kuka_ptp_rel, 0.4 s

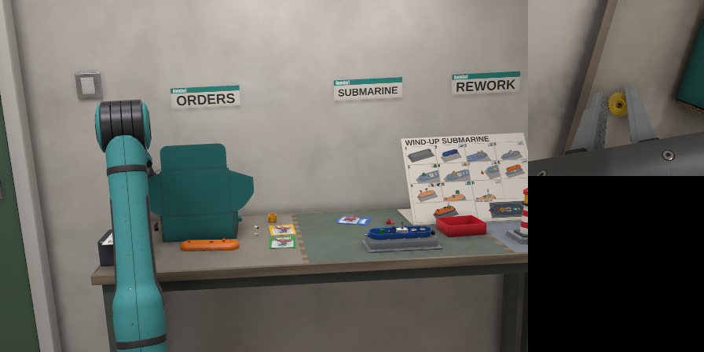R joints 4 14 98 -26 63 -97, 797 -138 834, 9 -39 -92, -97 -24 0, 21. Base. Camera -933 0 1310, 94 -27 -20, -29 -96 -5

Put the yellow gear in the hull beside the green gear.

PTP_REL {A1 0.04, A2 -0.06, A3 0.22, A4 0.00, A5 -0.53, A6 0.20}
GRIP(0.0)
